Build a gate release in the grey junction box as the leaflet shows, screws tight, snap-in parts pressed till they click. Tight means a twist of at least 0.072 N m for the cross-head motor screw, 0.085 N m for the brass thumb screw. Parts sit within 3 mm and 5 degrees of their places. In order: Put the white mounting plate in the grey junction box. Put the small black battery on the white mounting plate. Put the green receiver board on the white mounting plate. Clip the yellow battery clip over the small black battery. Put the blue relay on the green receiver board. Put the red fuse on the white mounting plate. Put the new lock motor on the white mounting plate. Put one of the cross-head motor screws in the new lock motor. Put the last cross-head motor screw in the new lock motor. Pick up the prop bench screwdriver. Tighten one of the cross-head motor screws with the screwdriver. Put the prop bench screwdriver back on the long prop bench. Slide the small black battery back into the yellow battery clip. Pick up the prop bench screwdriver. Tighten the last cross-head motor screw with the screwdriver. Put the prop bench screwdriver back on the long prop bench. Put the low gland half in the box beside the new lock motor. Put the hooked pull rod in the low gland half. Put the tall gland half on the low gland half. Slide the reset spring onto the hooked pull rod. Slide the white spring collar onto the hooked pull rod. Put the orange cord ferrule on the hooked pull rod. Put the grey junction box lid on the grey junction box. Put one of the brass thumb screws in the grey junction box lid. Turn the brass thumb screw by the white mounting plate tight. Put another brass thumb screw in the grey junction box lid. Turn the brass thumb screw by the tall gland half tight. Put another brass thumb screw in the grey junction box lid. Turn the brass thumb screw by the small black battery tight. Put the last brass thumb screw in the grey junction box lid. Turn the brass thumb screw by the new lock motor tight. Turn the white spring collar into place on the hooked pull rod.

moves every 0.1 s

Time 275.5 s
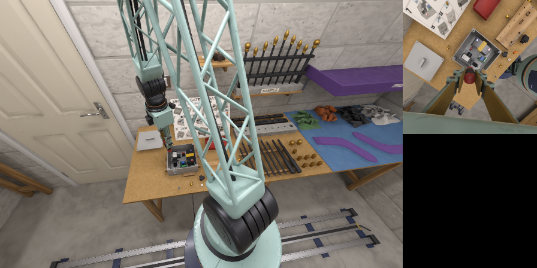C546 R451653378500600500562500421031e475459344 E449547

R500496500
R500492500
R499493499
R497499498
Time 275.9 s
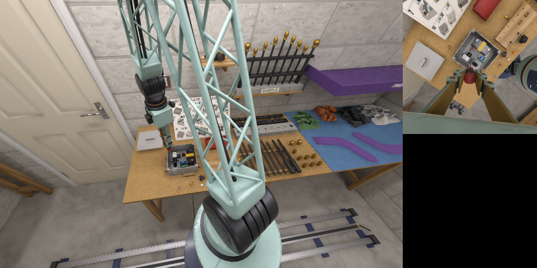C546 R450651378500600500562500421031e476457342 E449547

R498503499
R499504500
R500504500
R500504500
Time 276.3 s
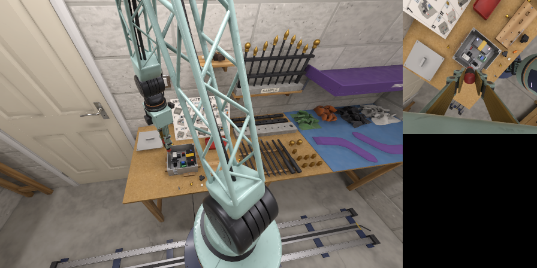C546 R450653378501600500562500421031e475458343 E449547

R500503500
hold
hold
R500496499
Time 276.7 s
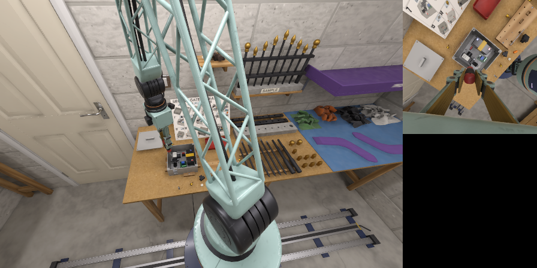C546 R450653378501600500562500421031e475459343 E449547

R500492500
R502493500
R503498501
R502503501
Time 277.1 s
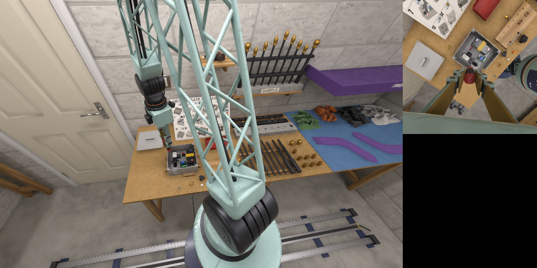C546 R451651378500600500562500421031e477457341 E449547

R500504500
R499505500
R500504500
hold
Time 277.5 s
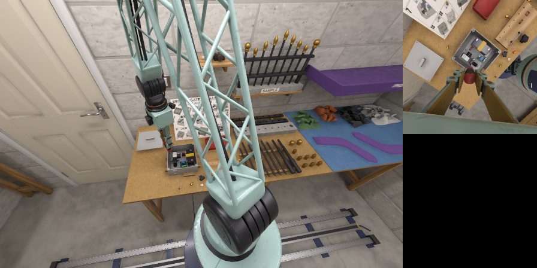C546 R451653378500600500562500421031e475459343 E449547

hold
R500500499
hold
R500500500
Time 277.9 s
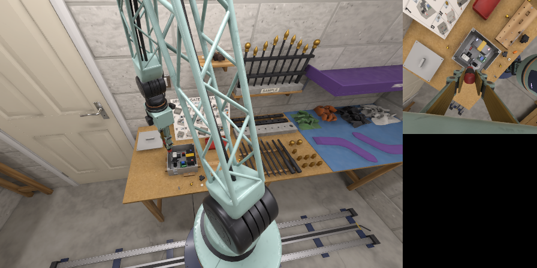C546 R451653378500600500562500421031e475459343 E449547

hold
hold
R500501501
hold
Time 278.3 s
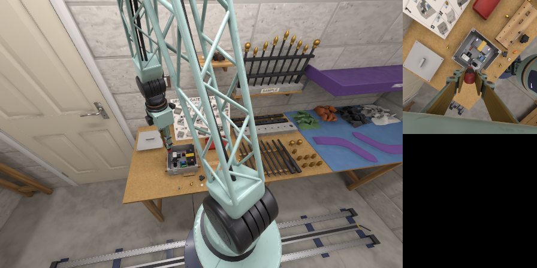C546 R451653378500600500562500421031e475459344 E449547

hold
hold
R500496500
R500493500
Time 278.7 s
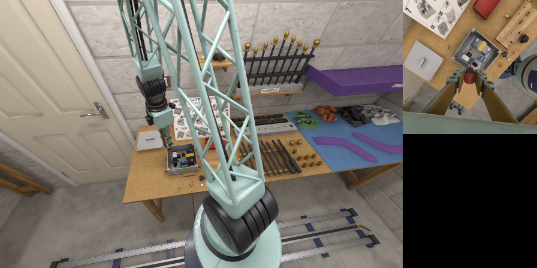C546 R451653378500600500562500421031e476458343 E449547

R499494500
R497498501
R497502501
R499504500
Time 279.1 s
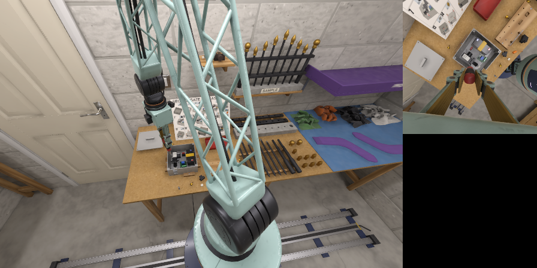C546 R450652378501600500562500421031e476458342 E449547

R500505500
R500505500
hold
hold
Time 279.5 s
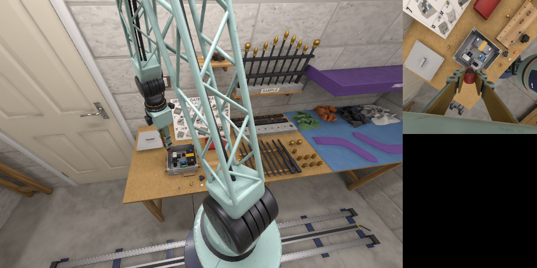C546 R450653378501600500562500421031e475459344 E449547

hold
R501496500
R501493500
R501494498
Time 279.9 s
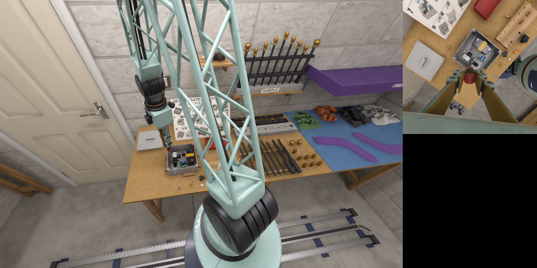C546 R450652378500600500562500421031e476458342 E449547

R501498498
R501502499
R500504500
R500505500
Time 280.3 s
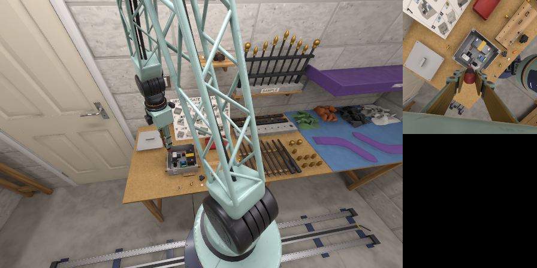C546 R450652378500600500562500421031e476458342 E449547

R500504500
R500502500
R500501500
hold
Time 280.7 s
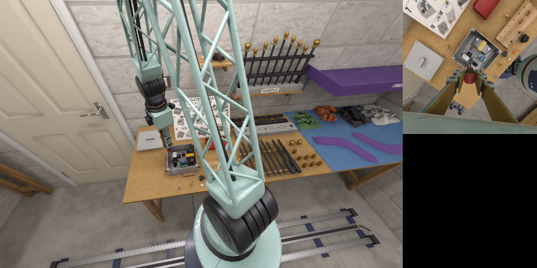C546 R450653378500600500562500421031e475459343 E449547

hold
R500496500
R500493500
R500494501
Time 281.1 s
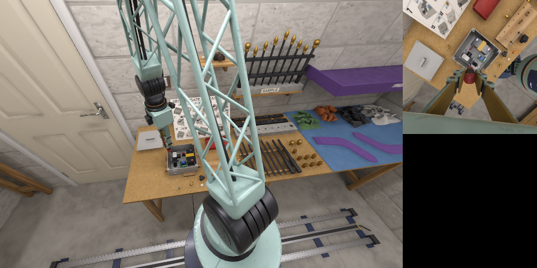C546 R450652378500600500562500421031e476458342 E449547

R499498504
R499502503
R500504501
R500505500
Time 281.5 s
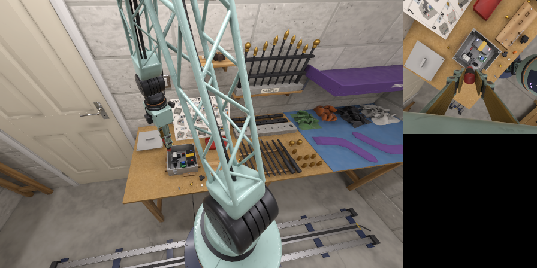C546 R450652379500600500562499421031e476458343 E449547

R500505500
hold
hold
hold
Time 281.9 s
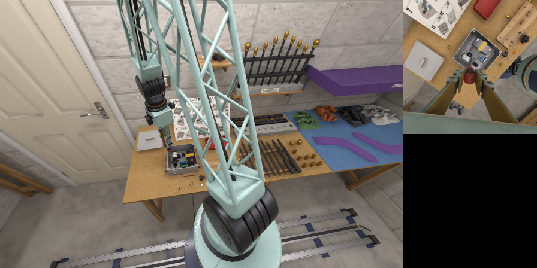C546 R450653379500600500562500421031e475459344 E449547

R500494500
R500486499500499500500
R500480498500496500500
R498476498500492500500
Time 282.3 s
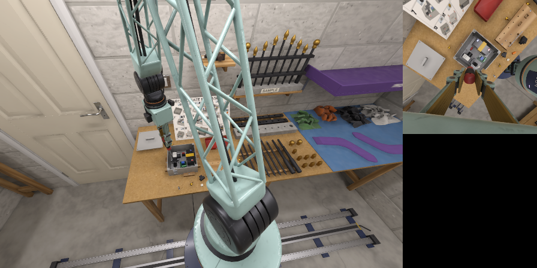C546 R450649379500600500563500422031e478456339 E449547

R496468495500486500500
R493462492500480500500
R490462488499476500500
R487466486499475499500
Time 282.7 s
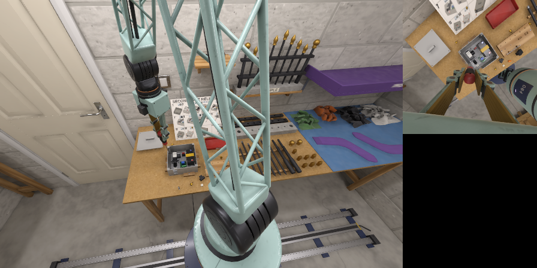C546 R447633375500600501583501444031e486449324 E449547

R485472483499475500500
R484477481499476500500
R482483480498476500500
R481488479498475500500
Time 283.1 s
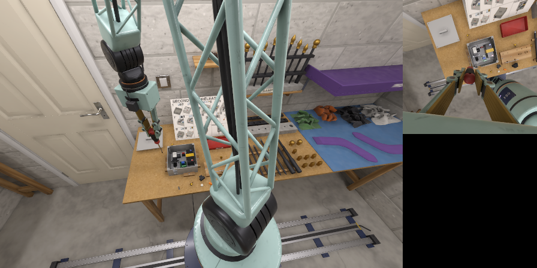C546 R440622367501600502598499478031e490445313 E449547

R481494479498475501500
R481499478498475501500
R481505479498475501500
R482510479498476501500
